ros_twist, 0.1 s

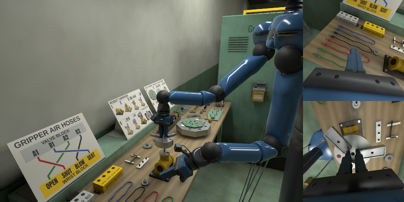R 603 102 1027, 0 0 -100, 97 -23 0, 14. L 540 405 999, 82 5 -57, 5 -100 0, 0. Base. Camera 388 1111 1542, 26 -92 -29, -97 -26 -3

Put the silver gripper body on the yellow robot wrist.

right_twist: {linear: {x: 0.000, y: 0.000, z: 0.000}, angular: {x: 0.00, y: 0.00, z: 0.00}}
right_gripper: {position: 0.025}
left_twist: {linear: {x: 0.000, y: 0.000, z: 0.000}, angular: {x: 0.00, y: 0.00, z: 0.00}}
left_gripper: {position: 0.000}
cmd_vel: {linear: {x: 0.000, y: 0.000}, angular: {z: 0.00}}
